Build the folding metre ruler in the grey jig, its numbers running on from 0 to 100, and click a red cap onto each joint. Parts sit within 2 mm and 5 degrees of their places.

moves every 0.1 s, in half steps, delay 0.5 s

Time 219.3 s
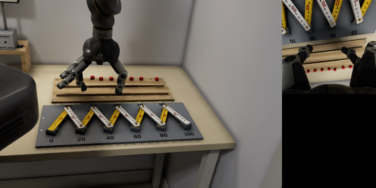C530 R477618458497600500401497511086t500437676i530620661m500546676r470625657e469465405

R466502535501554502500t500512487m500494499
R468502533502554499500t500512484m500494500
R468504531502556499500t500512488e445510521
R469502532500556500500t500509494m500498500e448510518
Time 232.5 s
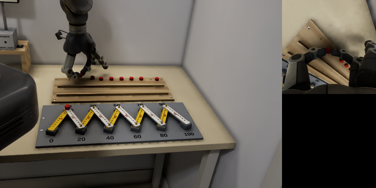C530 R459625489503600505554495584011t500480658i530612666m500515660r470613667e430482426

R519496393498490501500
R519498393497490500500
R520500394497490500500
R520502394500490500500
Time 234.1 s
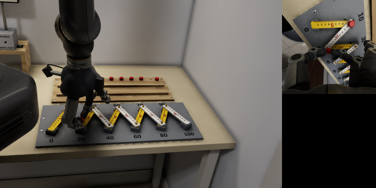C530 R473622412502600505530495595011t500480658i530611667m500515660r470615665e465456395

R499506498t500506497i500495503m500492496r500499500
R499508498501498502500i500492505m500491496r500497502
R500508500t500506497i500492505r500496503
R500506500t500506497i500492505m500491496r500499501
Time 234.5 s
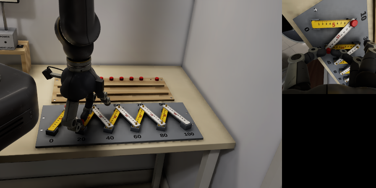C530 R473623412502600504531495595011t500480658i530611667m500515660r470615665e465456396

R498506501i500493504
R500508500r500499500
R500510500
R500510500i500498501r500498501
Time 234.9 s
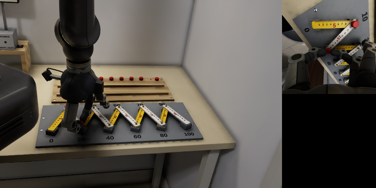C530 R473624412501600505530495595009t500481657i530604672m500514660r470609670e468457396

R500510500r500494503
hold
R501508502r500494503
Rr500494503
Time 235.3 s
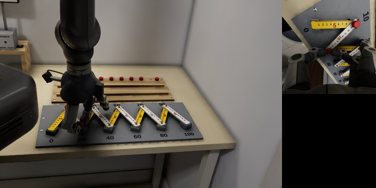C530 R473625412501600505530495595009t500482657i530598675m500514660r470607670e469458397

hold
Rt500504499m500492497
R500504500t500501500m500497500r500501499
R500500500t500499500m500501500r500503498
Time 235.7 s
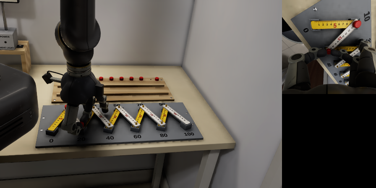C530 R473626411501600505530495595009t500482656i530597676m500514659r470602673e469459397

R500500500t500498500m500502500
R500500500t500497500m500503500
Rt500495501m500504500r500501500
Rt500494501i500514492m500506500r500511494
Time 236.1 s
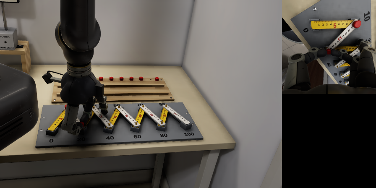C530 R473626412501600505530495595010t500482656i530597676m500515659r470597675e469459397

R500496500t500497501i500517490r500517489
R501492502t500499501i500516490r500516489
R499482506i500514490m500501500r500513490
R500472513i500512491r500509493
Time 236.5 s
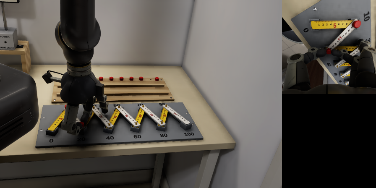C530 R473626412501600505530495595015t500479656i530597676m500517660r470600673e469458397

R502470537500502500500i500508493
R506474565500504500500i500504496
R506484585499506498500i500504496r500501499
R506492595499508498500i500503497e444514542
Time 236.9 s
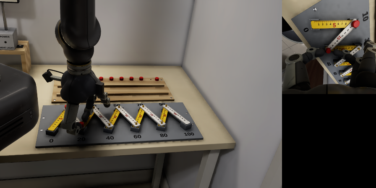C530 R473624412501600505530495595024t500475657i530614666m500523660r470617663e468458396

R506496597500508500500e454522545
R507498599500508500500
R507500599502508499500i500503497
R507500599502508499500
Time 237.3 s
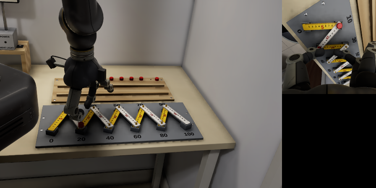C530 R474618425501600505533495594024t500475658i530621661m500523660r470624657e457454398

R508502596502510499500i500503497
R506504597502510499500i500503497
R506506597500508500500i500506494
R506506597501508502500
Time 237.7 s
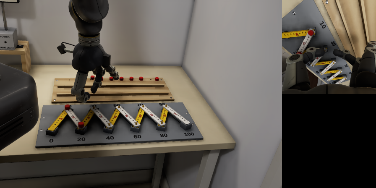C530 R475618447502600505539495592024t500476658i530619662m500523660r470625657e448460407

R508510596503510500500
R508514593502510499500
R505518580502510499500
R505522560503508500500
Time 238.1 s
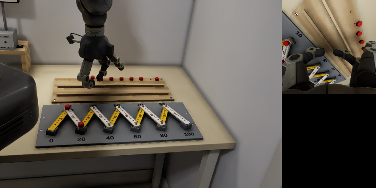C530 R476618466502600504545495589024t500476658i530617663m500523660r470625657e444467414

R505522535503504500500
R502520516
R499514506
R500506500
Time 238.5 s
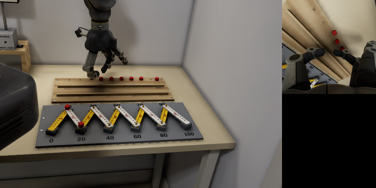C530 R478621487502600503551496586024t500476658i530619662m500523660r470625657e442479424

hold
hold
hold
R500508500
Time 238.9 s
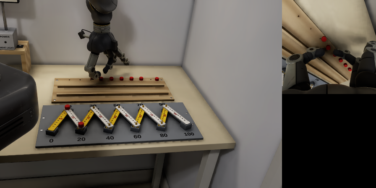C530 R478626494502600504554495584024t500476658i530619662m500523660r470625657e442488429

R499514498
R499516498
R500514500
R500512500
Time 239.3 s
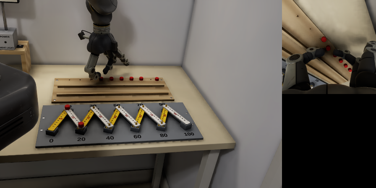C530 R478626493502600504554495584024t500476658i530619662m500523660r470625657e442488429

R500510500
hold
hold
Rt500504500m500496500
